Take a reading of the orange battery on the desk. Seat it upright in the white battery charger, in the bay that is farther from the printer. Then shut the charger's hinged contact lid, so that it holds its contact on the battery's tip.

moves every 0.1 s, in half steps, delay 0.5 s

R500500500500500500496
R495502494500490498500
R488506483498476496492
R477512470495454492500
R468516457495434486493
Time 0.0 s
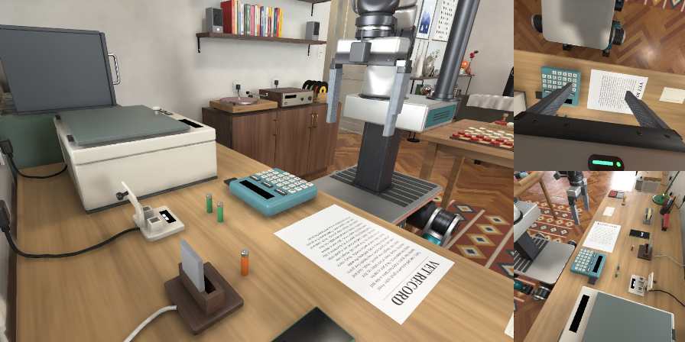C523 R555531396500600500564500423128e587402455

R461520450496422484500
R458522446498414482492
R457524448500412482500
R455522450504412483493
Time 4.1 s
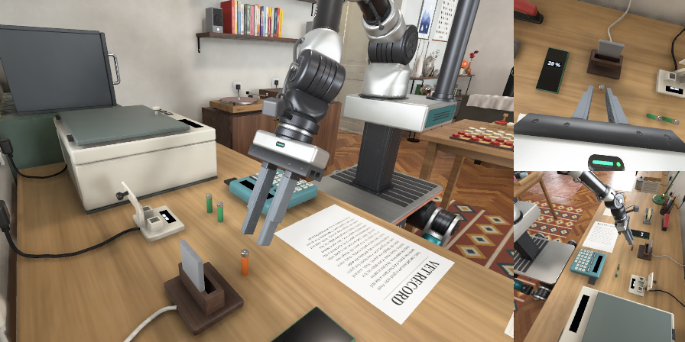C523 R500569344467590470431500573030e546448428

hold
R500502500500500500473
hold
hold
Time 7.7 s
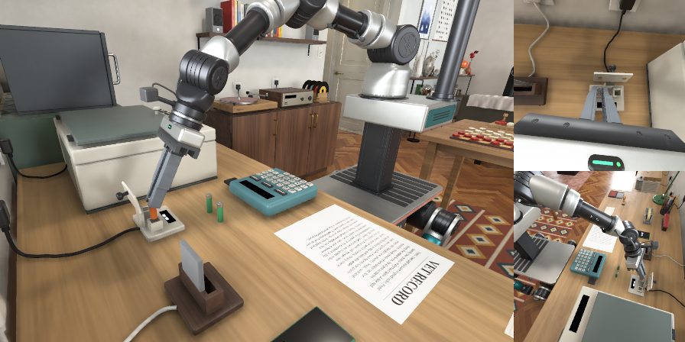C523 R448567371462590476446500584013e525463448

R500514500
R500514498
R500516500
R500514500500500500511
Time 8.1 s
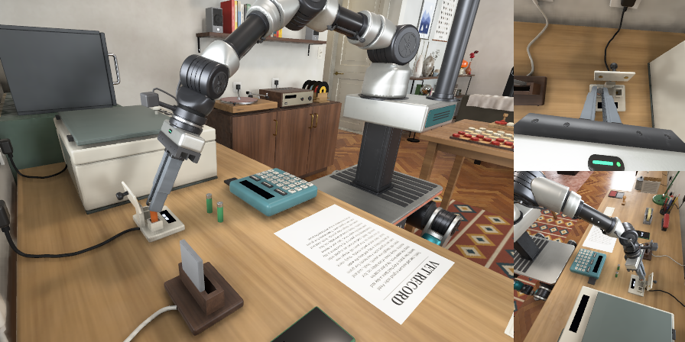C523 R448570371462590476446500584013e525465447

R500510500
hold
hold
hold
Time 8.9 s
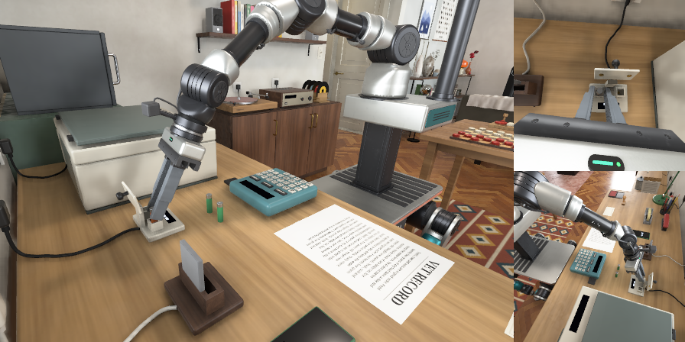C523 R448573371462590476446500584024e525467446

R458394504493500509500
R435406492493500511500
R422434482
R425478473
R442512478
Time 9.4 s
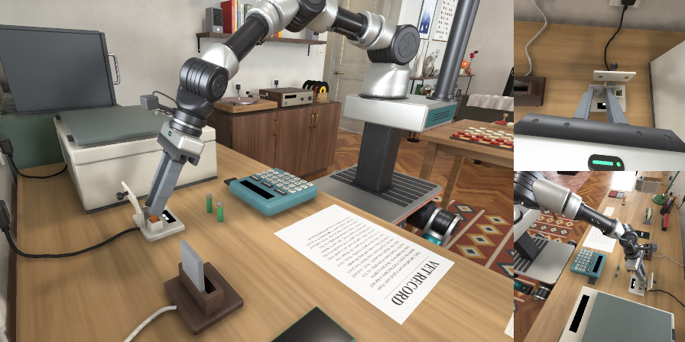C523 R447567371462589475446500584028e525463448

R471528491
R498528504
R518516518
R529506527
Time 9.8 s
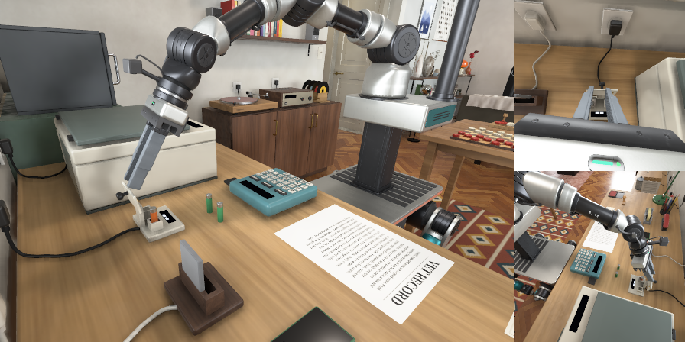C523 R436554369458587473446500584028e524465448

R535508533
R537512532
R535518529
R530522523
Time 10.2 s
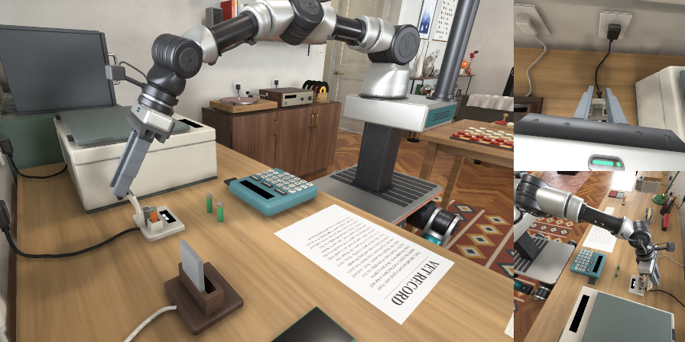C523 R433558368458586473446500584028e524471446

R522526518
R515528513
R509524509
R507522505
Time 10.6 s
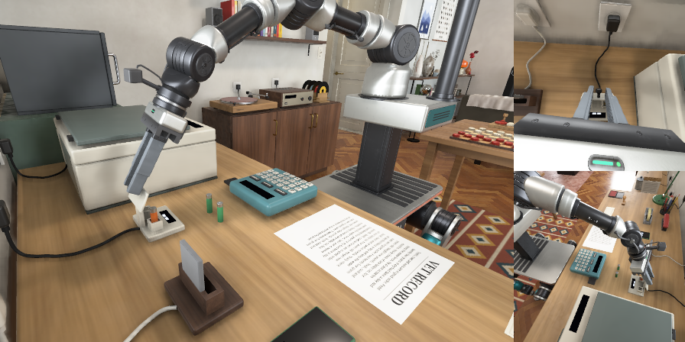C523 R439560373457586473446500584028e524462451

hold
hold
hold
hold
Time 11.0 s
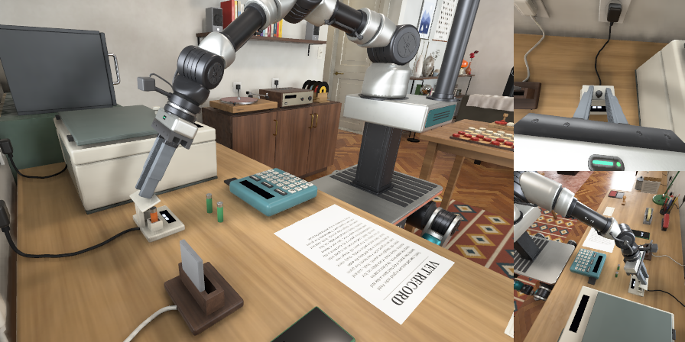C523 R442564376458586473446500584028e524460452

hold
R504480502500500500504
R511454507500500500519
R524422520
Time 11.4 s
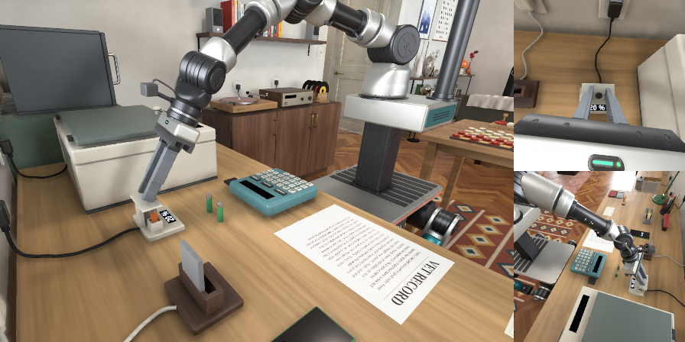C523 R442565376458586473446500584028e524460452

R542402534502500498516
R557404547502500496500
R565412552503500494507
R557434549
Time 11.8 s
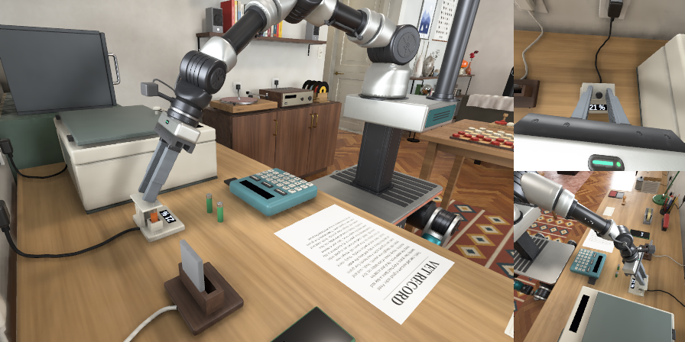C523 R443563376458586473446500584047e525458452

R546452536e524444538
R526474522
R513488511502500498500
hold
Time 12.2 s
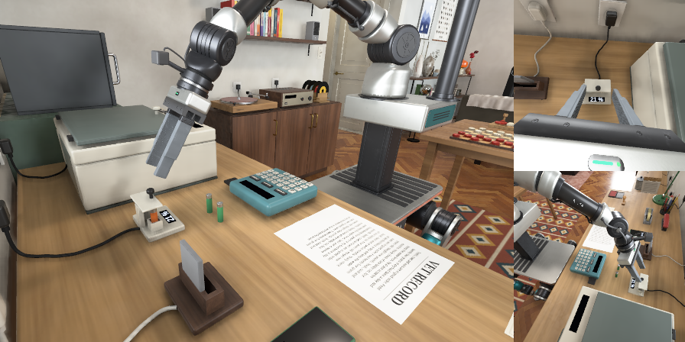C523 R450548383458587473446500584070e530442459

R502498500
hold
hold
hold
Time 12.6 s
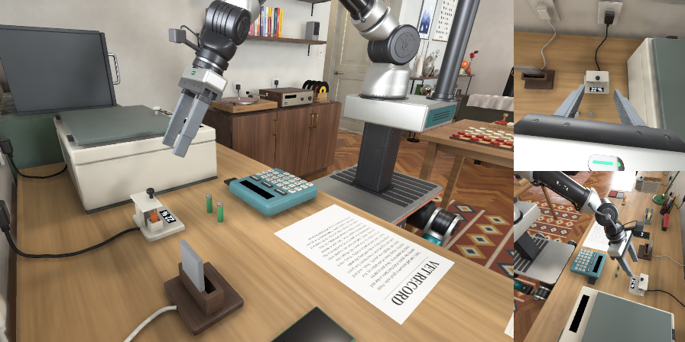C523 R456542387459588474446500584070e533435463

hold
hold
hold
hold
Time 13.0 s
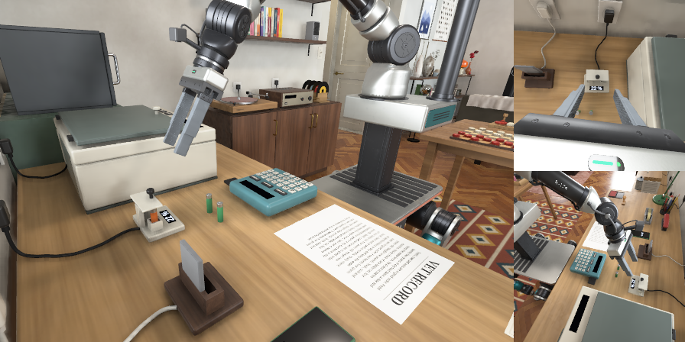C523 R456542387460588474446500584070e533434464

hold
hold
hold
hold
